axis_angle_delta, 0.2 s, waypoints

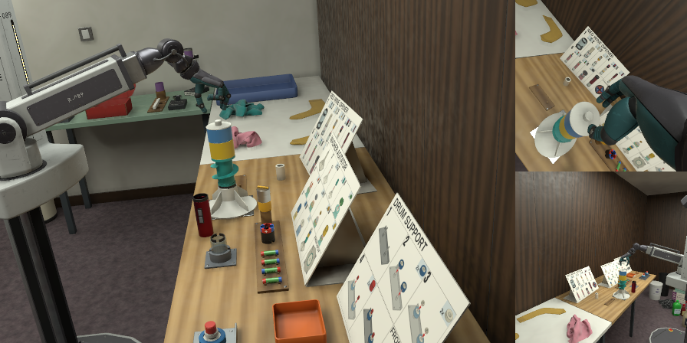R 471 434 1119, -1 2 -100, 76 65 1, 45, tips 15 18 122, 24 78 123, 6 78 123, -8 32 78, -18 32 70. Base. Camera 1227 -1079 1555, -36 86 -37, 93 34 -10

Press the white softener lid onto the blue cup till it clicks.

position: -1.1 -1.0 3.5; rotation: -0.65 0.69 0.31 0.1; gripper: 4.9; thumb: 0.0 -0.3 0.0; index: 0.0 0.2 0.0; middle: 0.0 0.2 0.0; ring: 0.0 0.0 0.0; little: 0.0 0.0 0.0
base: 0.0 0.0 0.0
